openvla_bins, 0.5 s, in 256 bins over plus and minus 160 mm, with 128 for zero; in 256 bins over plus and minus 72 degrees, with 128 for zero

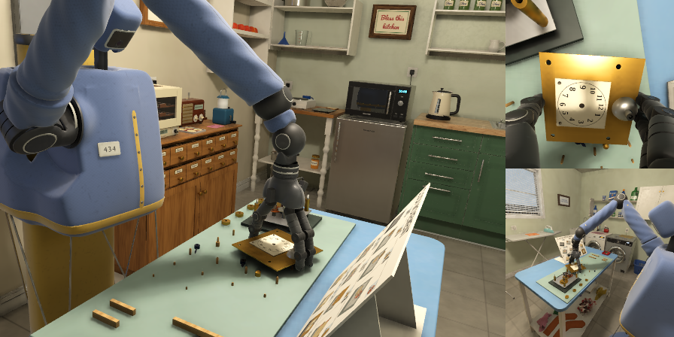R 61 188 986, -8 96 25, 67 24 -70, 149, tips 0 -87 177, 15 84 179, -15 85 179. Base. Camera 472, 8 -96 -26

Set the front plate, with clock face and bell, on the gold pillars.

129 123 126 129 128 129 224 128 128 128 128 128 128 128 128 128 128 128 128
